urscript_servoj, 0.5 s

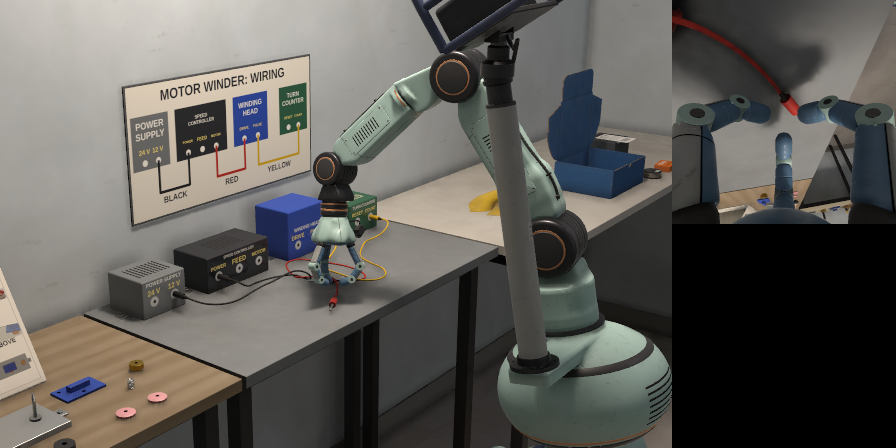R joints -13 16 108 15 51 -145, 394 158 840, -14 22 -97, -84 50 23, 30, tips 0 -23 133, 20 12 132, -20 11 133. Torso joints 141. Base. Camera -852 1686 1616, 60 -74 -31, -78 -63 0
servoj([-0.2324, 0.2819, 1.8828, 0.2587, 0.8821, -2.5342])
rq_move(202)
set_thumb([0.000, -0.023, 0.133])
set_index([0.020, 0.012, 0.132])
set_middle([-0.020, 0.011, 0.133])
set_torso([0.141])
set_base([0.000, 0.000, 0.0000])

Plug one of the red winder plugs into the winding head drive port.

servoj([-0.2345, 0.3387, 1.9126, 0.2799, 0.7975, -2.5632])
set_index([0.020, 0.012, 0.133])
set_base([0.000, 0.000, 0.0002])
